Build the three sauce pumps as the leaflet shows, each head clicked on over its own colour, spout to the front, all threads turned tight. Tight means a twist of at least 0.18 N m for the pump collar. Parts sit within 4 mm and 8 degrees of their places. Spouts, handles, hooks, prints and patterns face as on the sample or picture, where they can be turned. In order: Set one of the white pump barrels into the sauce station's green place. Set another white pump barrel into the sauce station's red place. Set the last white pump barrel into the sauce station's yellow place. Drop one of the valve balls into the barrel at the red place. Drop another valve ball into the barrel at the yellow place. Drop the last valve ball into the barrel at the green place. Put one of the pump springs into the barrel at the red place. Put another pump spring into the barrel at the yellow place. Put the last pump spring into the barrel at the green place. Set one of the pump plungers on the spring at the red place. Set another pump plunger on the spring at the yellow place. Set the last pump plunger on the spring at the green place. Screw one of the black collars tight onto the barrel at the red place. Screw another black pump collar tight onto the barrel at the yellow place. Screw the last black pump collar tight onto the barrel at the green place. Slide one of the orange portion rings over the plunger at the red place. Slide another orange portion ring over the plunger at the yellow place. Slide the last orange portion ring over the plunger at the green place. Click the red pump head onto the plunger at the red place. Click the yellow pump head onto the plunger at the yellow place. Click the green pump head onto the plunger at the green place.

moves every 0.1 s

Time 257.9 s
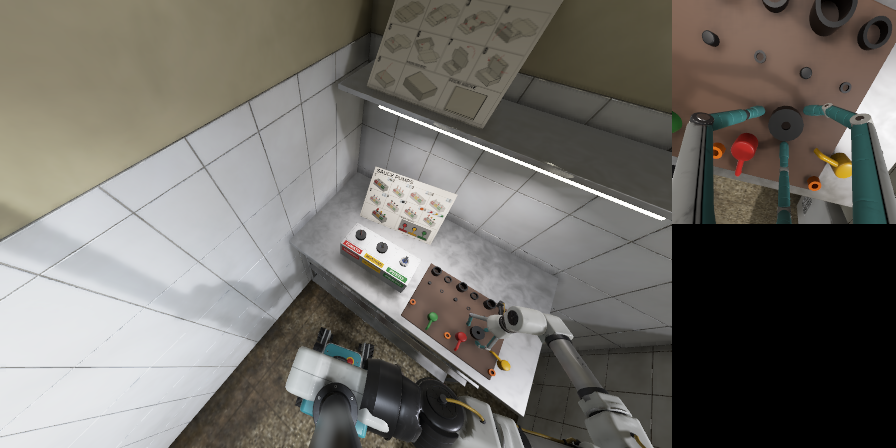C558 R652768282500600500566500425067t500460699i535520699m465520699e643656202

hold
Rt500502500i498499500m502498500
Rt500504500i496498500m504497500
Rt500504500
Rt500504500i496498500m504498500
Rt500504500i496498500m505498500
Rt500504500i496498500m505498500
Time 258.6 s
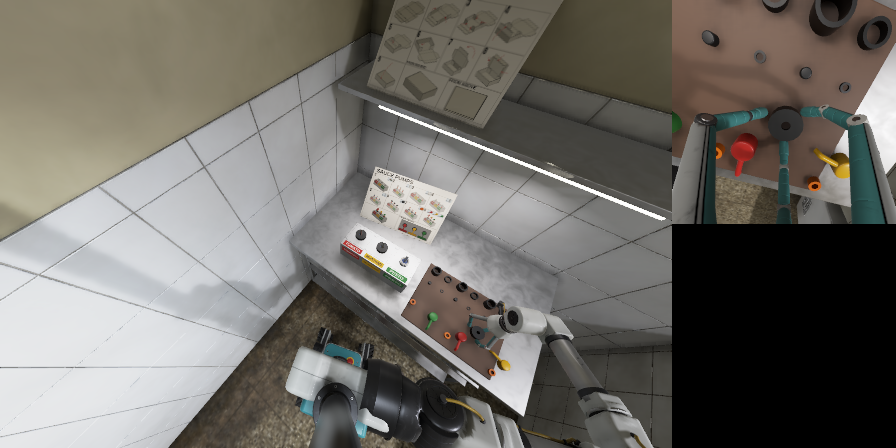C558 R653768282500600500566500425056t500466699i530518699m470517700e643656202

Rt500504500i496498500m504497500
Rt500504500i500500501m501500500
Rt500504500i501500500
R498499500t500504501m500501500
Rt500500501i498499499m502499499
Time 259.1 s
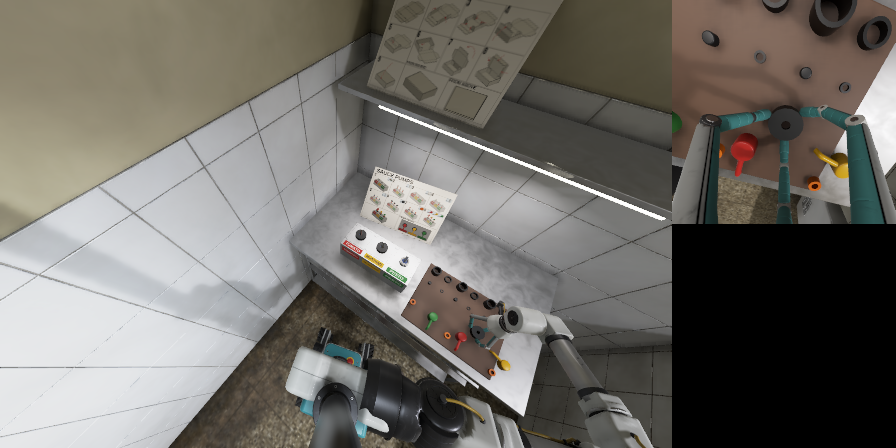C558 R653768282500600500566500425051t500471699i530517700m472517700e643656202

Rt500503499i491495498m507495498
Rt500507497i486492497m513492497
Rt500511496i484491496m515491496
R499497499
R498491500500498500500t500510498i486493497
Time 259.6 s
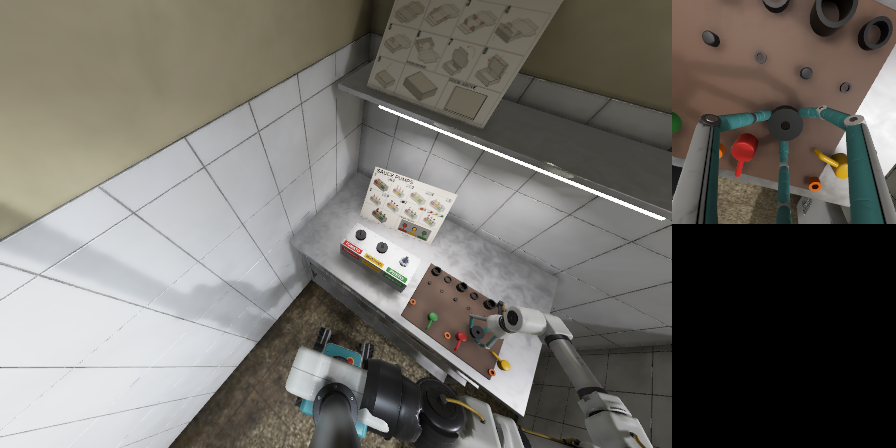C558 R652768282500600500566500425047t500472698i528516699m473515699e643657202

R496484502500494500500i486492497
R490473509500485500500
R482464517500476500500
R474458527500468500500
R468456533500464500500
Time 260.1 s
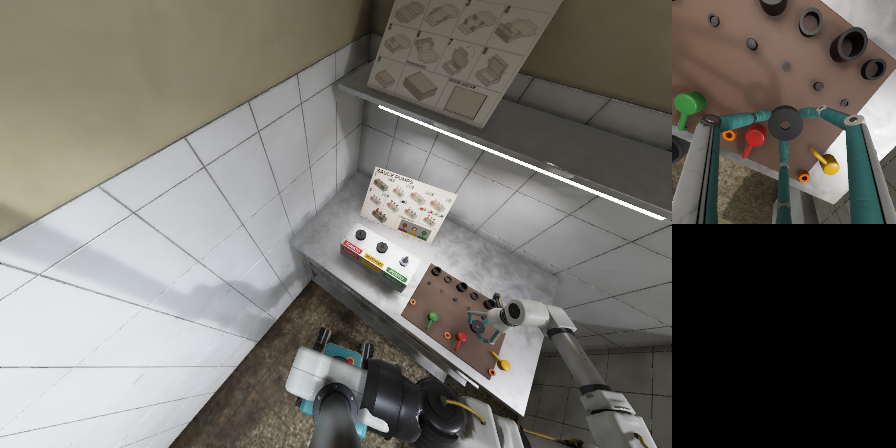C558 R647756288500600500583500444047t500472699i528516699m473515699e643656203

R464457537500461500500
R462458539500460500500
R460460541500460500500
R460462541500461500500e506508543
R459464542500461500500e504507548
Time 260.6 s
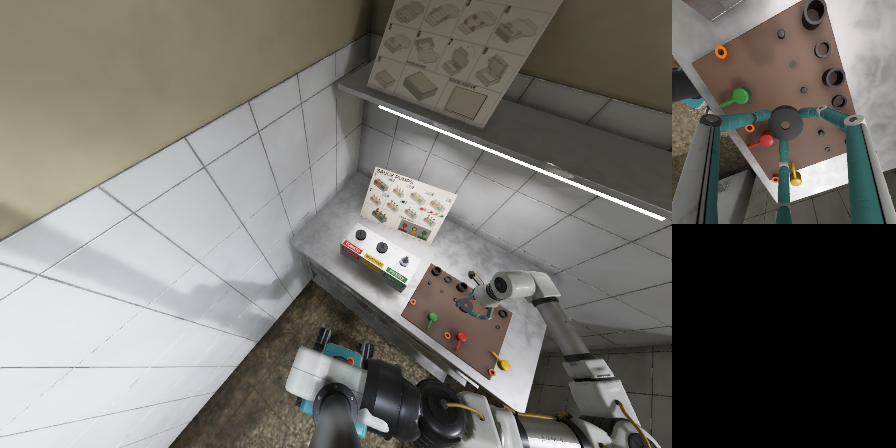C558 R631738305500600500600500502047t500472699i528516699m473515699e646661218

R459464542500460500500e502505551
R458466542499460500500e500505554
R457467542500460500500e497503555
R456469542500460500500e494501556
R456470543500461500500e491497557
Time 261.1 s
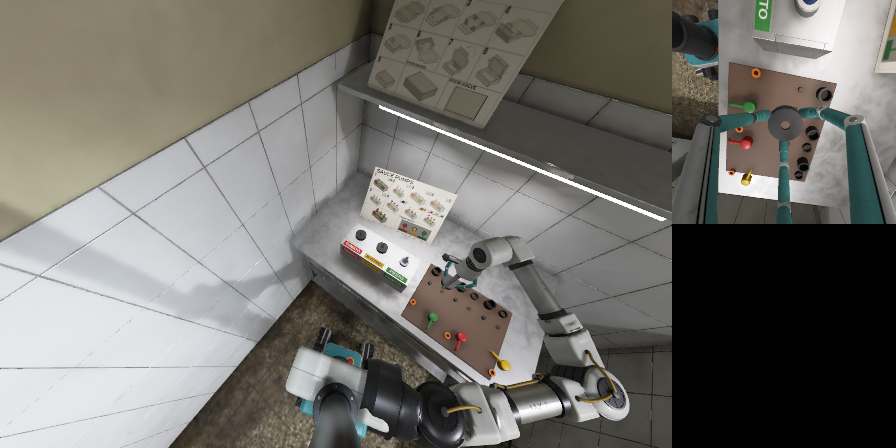C558 R613724324500600500580500560047t500472699i528516699m473515699e645663243

R455472543500461500500e487496559
R455474543500461500500
R454479541500462500500
R455484538501464500500
R463493529501471500500
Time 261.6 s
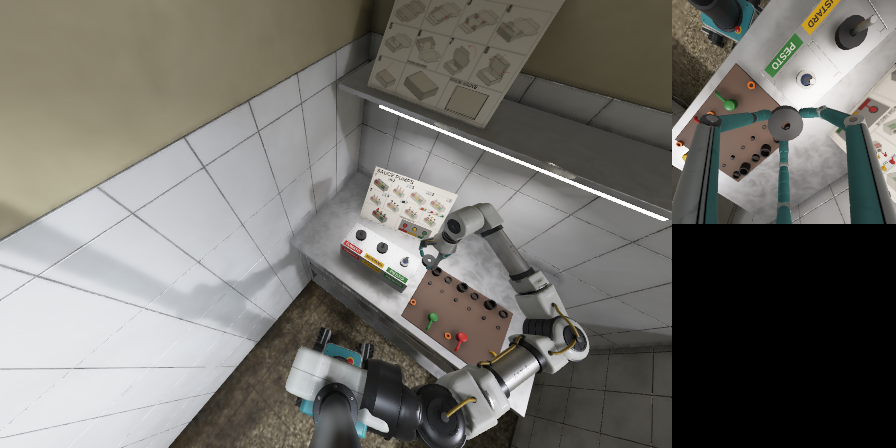C558 R593713342500600499533501595047t500472699i528516699m473515699e638660269

R473499519501479500500
R484502509500488500500
hold
Rm515493497
hold
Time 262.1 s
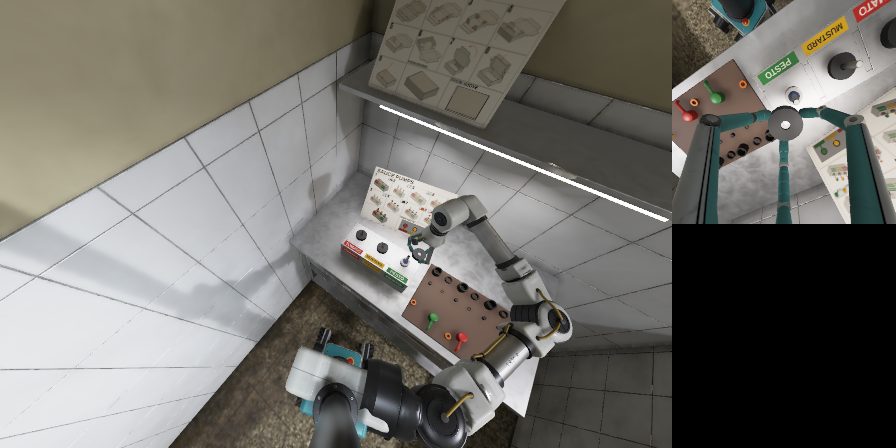C558 R587714347500600499513501599047t500472699i528516699m474515699e634660276

R499499499
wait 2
R499499499
hold
Ri485493496m514492496
hold
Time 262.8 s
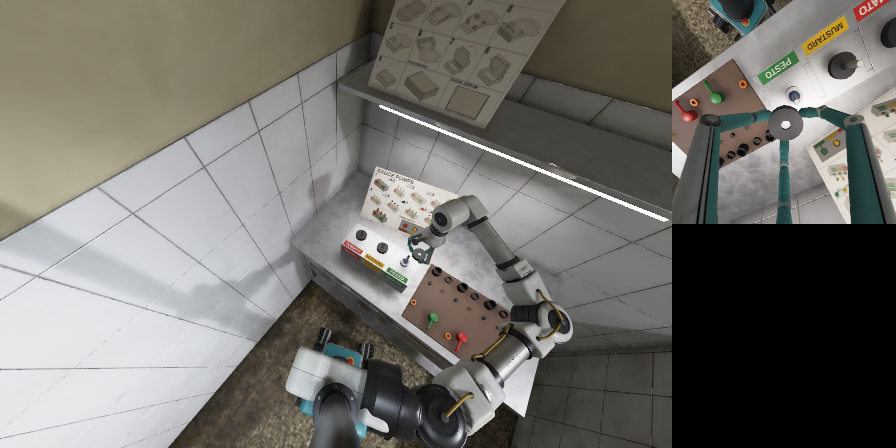C558 R587714347500600500514500599047t500472699i528516699m474516699e635660276

hold
hold
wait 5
R489501502
R481504504
R476509506
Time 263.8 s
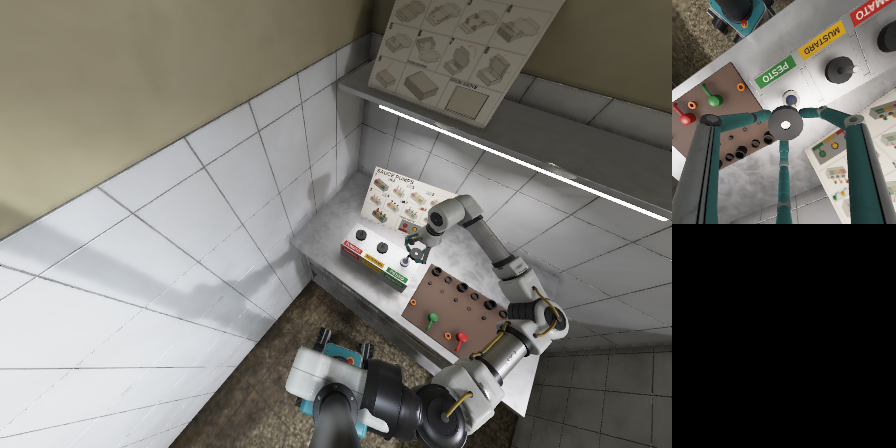C558 R583715349500600500514500599047t500472699i528516699m474515699e633661278

R479512506
R486513503
R493511501
R497510499
R499511499
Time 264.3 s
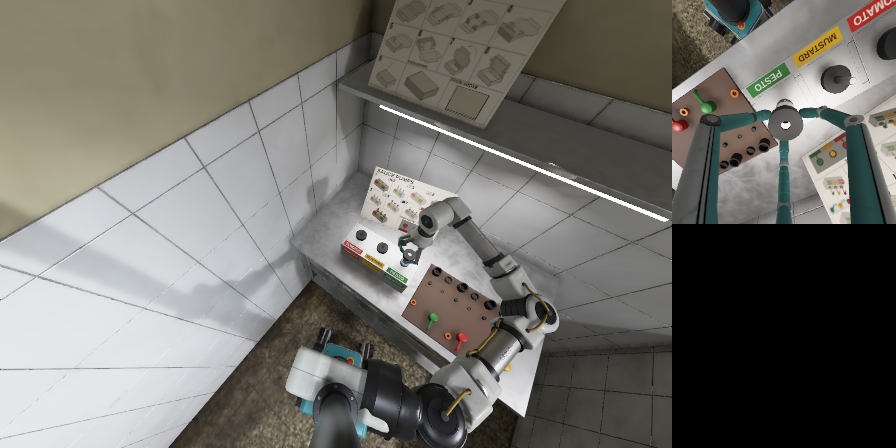C558 R579720350500600500514500599047t500472699i528516699m474515699e631663281

R499517499
R499524499
R498529499
R498530499
R498525499
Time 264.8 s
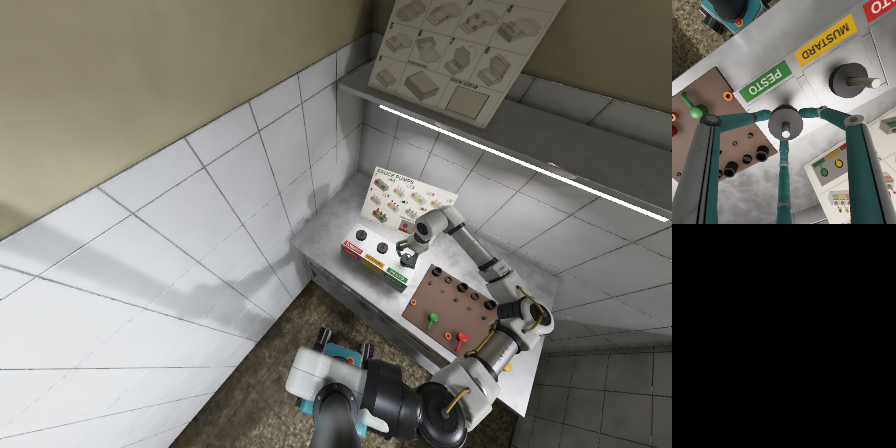C558 R579732350500600499514501599047t500472699i528516699m474515699e631668279

R499519499
R499510499
hold
hold
R499502499500522500500
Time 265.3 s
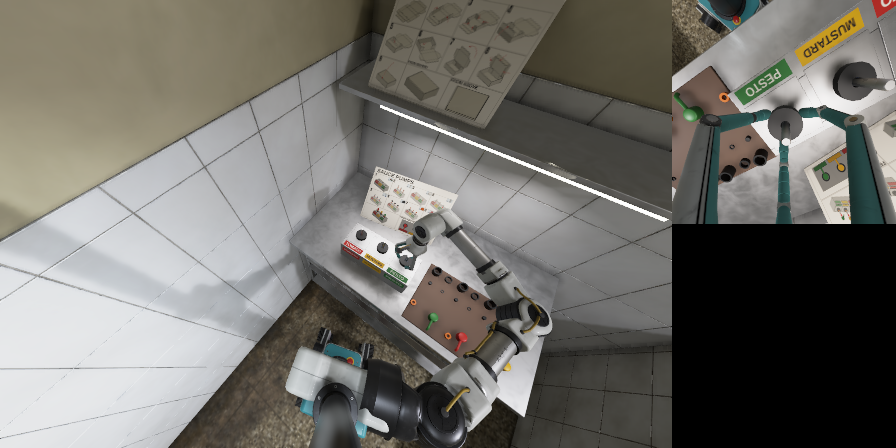C558 R579735350500600500515500599047t500472699i528515699m474515699e632670279

R498502499500544500500
R498502499500559501500
R497499500500562500500
R497499500500563500500
R497499500500564500500
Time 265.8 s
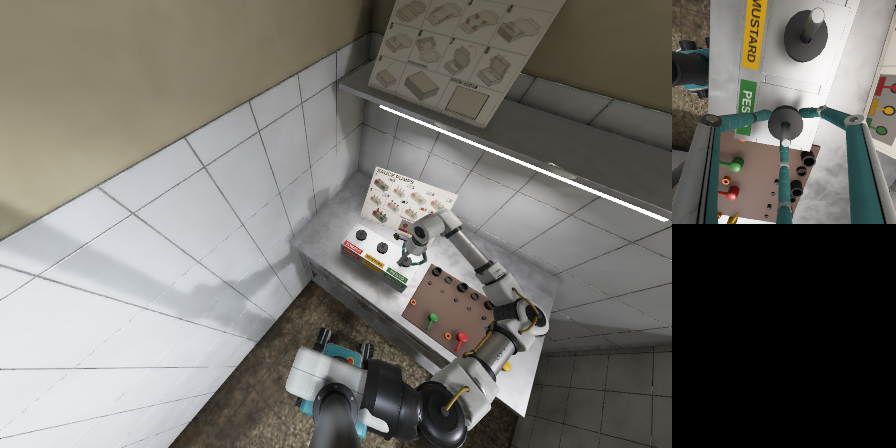C558 R578736350500600500586500551047t500472699i528516699m474516699e631672279

R498499500500564500500
R498499500500564500500i485494497m513491497
R498499500500564500500
R499499500500564500500
R499499500500563500500
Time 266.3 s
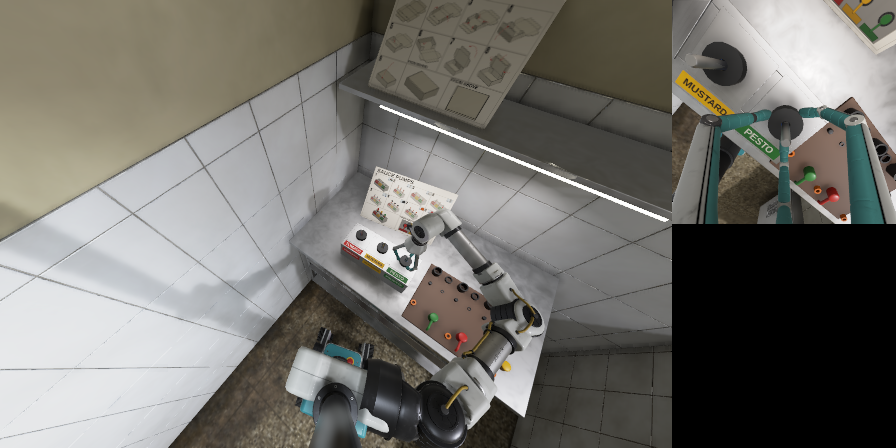C558 R578736350500600500590500456047t500472699i528516699m474515699e630675279

R499499500500563500500
R499499499500564500500
R500499499500564500500
R500499499500564500500
R500499499500564500500
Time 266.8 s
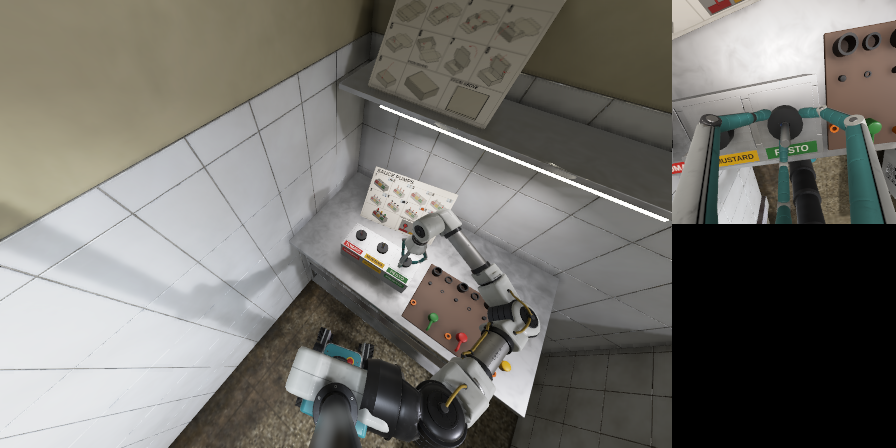C558 R579736351500600500514500401047t500472699i527516699m474515699e629677279

R500499499500564500500
R500499498500563500500
R499499498500563500500
R499500498500564500500
R499499498500564500500t500511497i487494497m515493496e500504497
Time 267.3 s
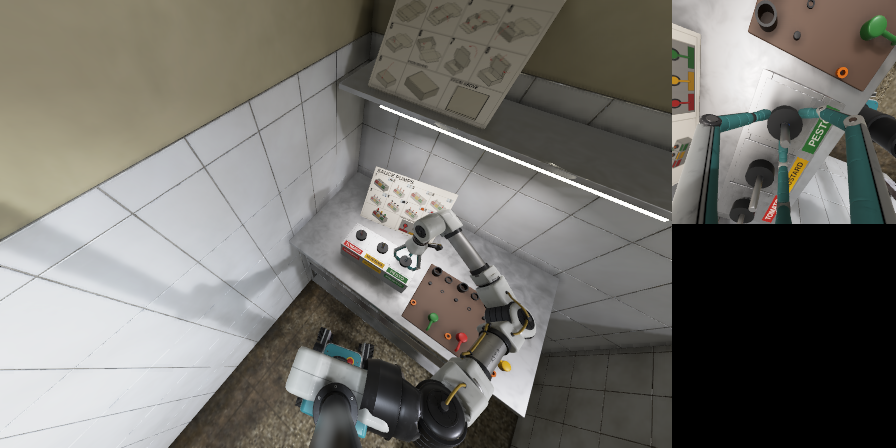C558 R579737350500600500425500433047t500472699i527516699m473514699e629681279

R499499498500564500500
R499499498500563500500
R499500497500563500500e502497498
R498499497500564500500
R498499497500560500500
